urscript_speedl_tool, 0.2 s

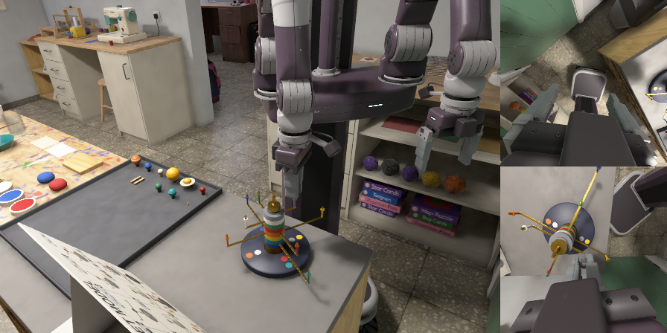R 74 450 637, 0 100 0, 45 0 89, 14. L 409 403 657, 0 100 0, -99 0 -14, 94. Base. Camera 621, -3 51 86, 100 6 0

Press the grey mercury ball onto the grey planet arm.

speedl(in_tool([0.000, 0.002, 0.025, 0.00, 0.00, 0.00]), a=5) # right
rq_move(255) # right
speedl(in_tool([-0.002, 0.000, -0.001, 0.00, 0.00, 0.00]), a=5) # left
rq_move(0) # left
set_base([0.000, 0.000, 0.00])
